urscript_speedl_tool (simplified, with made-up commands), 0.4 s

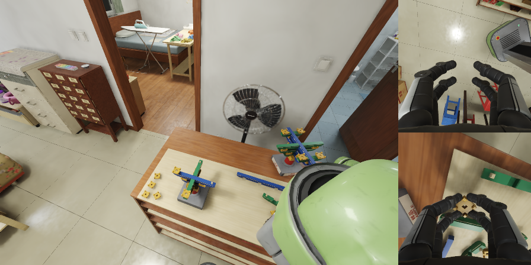R 605 810 360, 0 100 1, 2 1 -100, 7, tips 19 -11 146, 18 11 146, -18 14 146, -18 -14 146. L -578 638 -25, 0 100 0, 99 0 -14, 31, tips 18 24 146, 18 -23 146, -18 -24 147, -18 24 146. Base. Head -25 45. Camera 1684, 0 70 71, 100 0 0

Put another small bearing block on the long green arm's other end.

right: speedl(in_tool([-0.190, -0.017, -0.049, -0.01, 0.00, -0.12]), a=5)
right: rq_move(255)
right: set_thumb([0.000, 0.000, 0.000])
right: set_index([0.000, -0.005, 0.000])
right: set_middle([0.000, -0.006, -0.001])
right: set_ring([0.000, 0.006, -0.001])
left: speedl(in_tool([-0.001, -0.001, 0.000, 0.00, 0.00, 0.00]), a=5)
left: rq_move(191)
left: set_thumb([0.000, 0.000, 0.000])
left: set_index([0.000, 0.000, 0.000])
left: set_middle([0.000, 0.000, 0.000])
left: set_ring([0.000, 0.000, 0.000])
set_base([0.000, 0.000, 0.000])
set_head([0.00, 0.00])
